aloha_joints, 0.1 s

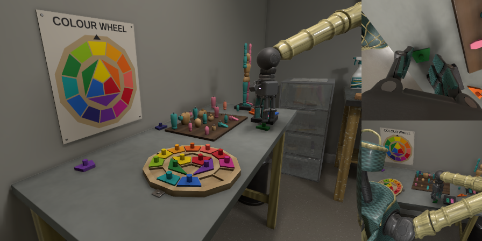R joints 129 48 48 127 -76 -67 0, 585 -199 58, 0 0 -100, 91 -41 0, 50. Torso joints 512. Base. Camera 62 571 297, 80 -53 -27, -56 -83 -4
[2.246, 0.842, 0.834, 2.209, -1.322, -1.167, 0.003, 0.45, 0.512, 0.000, 0.000, 0.000]

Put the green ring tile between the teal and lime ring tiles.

[2.241, 0.838, 0.829, 2.209, -1.328, -1.159, 0.016, 0.22, 0.512, 0.000, 0.000, 0.000]
